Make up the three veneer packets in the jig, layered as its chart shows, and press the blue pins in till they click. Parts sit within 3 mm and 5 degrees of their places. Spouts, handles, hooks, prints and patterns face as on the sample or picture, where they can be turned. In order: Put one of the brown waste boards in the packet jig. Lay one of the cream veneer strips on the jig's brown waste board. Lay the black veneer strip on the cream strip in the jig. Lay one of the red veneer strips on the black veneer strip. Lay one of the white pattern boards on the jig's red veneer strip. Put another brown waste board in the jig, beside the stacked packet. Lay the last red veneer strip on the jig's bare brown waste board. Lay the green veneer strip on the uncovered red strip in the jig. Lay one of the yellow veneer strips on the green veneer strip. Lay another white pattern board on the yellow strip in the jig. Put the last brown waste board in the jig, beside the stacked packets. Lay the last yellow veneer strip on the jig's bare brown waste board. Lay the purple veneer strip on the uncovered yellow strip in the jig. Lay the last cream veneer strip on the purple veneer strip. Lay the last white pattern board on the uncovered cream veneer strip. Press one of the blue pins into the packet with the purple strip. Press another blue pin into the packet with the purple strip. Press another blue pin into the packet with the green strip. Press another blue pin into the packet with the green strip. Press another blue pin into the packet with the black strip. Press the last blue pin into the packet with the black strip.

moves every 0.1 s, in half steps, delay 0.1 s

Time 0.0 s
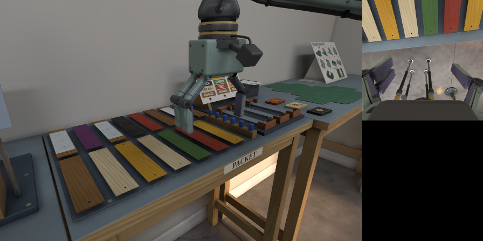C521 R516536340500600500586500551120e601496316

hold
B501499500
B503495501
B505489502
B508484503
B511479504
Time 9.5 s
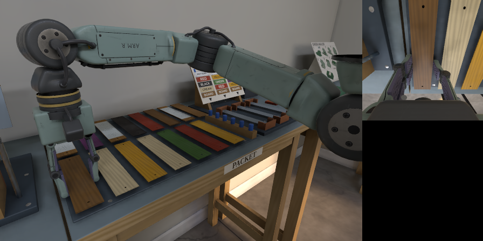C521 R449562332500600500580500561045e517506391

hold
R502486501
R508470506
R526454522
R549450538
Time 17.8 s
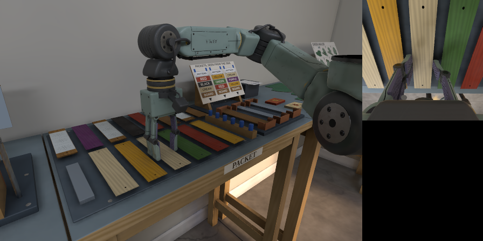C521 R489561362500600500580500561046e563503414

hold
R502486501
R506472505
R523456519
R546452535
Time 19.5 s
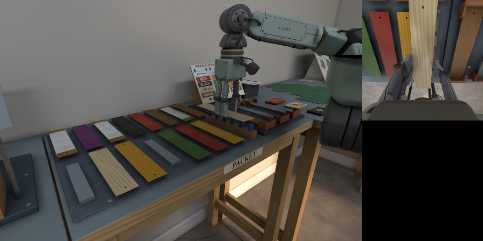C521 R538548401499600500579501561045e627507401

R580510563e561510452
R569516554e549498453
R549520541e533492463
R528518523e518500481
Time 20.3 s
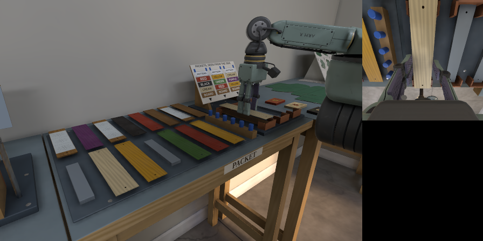C521 R559553417500600500580500561045e643508388

hold
hold
R498498499
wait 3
R500512500
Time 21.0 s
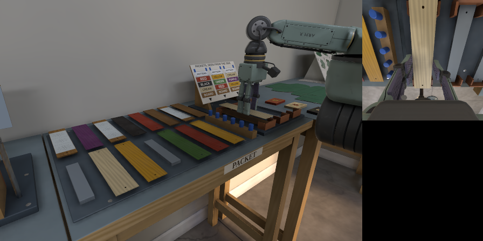C521 R558553417500600500580500561045e643508388

R500524500
R500526500
R500516500
R500510500
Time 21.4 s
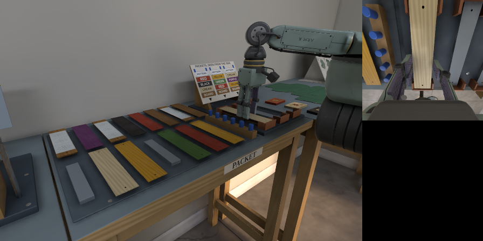C521 R558557417500600500580500560046e643510388

R498508499500500500510
R498504499500500500507
R500500500
hold
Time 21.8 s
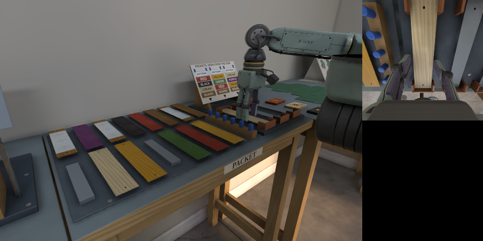C521 R558558416500600500580500560053e643511388

hold
hold
R497486500
R490470500
R464460496
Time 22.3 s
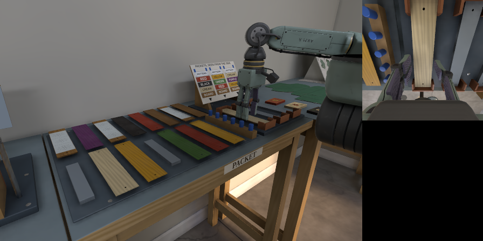C521 R558556417500600500580500560053e643510388

R434460492
R410468490e428456547
R396478487
R391488488
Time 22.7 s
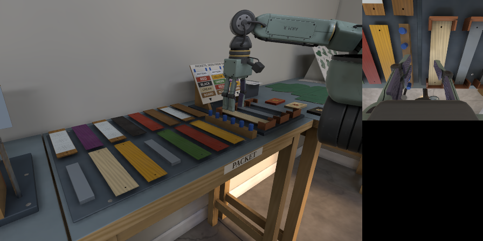C521 R543549415500600500580500560053e633503395

R389494486
R386498487
R389500486e395508548
R391500488e393518544
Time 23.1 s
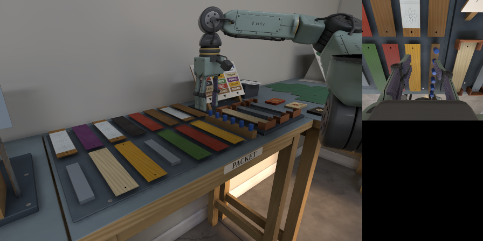C521 R520547412501600500580500560053e612497406

R388502488e391508532
R388500488e392494517
R389500486e393494510
R390502489e394496503
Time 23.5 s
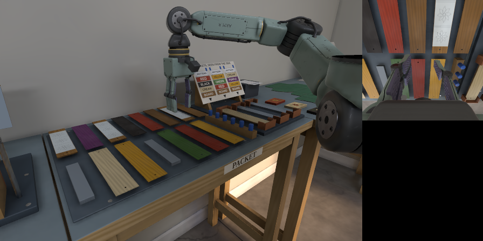C521 R496547409501600500580500560053e588498413

R390506489
R390510489
R391514488
R401520491
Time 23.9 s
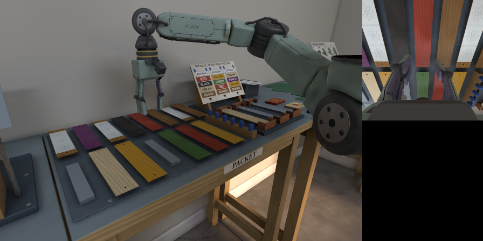C521 R470549406501600500580500560053e559499411

R414528491
R441530496
R467530499
R490518502
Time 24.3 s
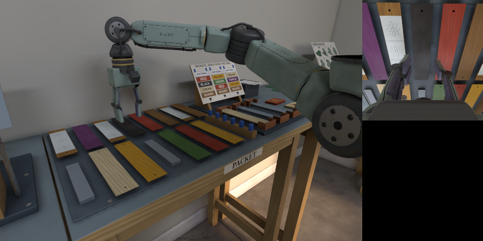C521 R457554405501600500580500560053e547502409

hold
hold
R500500500
R500502500
R501518498
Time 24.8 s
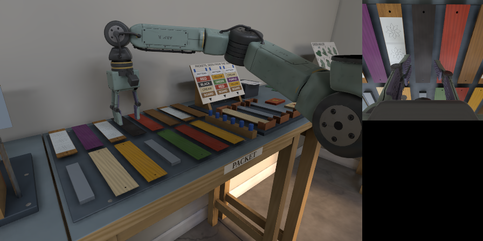C521 R456556405500600500580500560053e546504409

R503532500
R503530500
R502518501500500500487
hold
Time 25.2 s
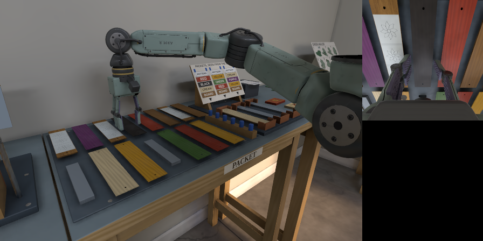C521 R457561405500600500580500560053e547506410

R499502502
hold
hold
hold
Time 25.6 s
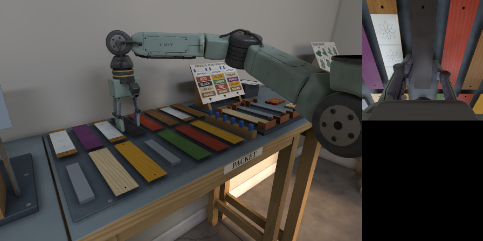C521 R456562405500600500580500560046e547506410

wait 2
R502486501
R509470502
R533454504
R560450506
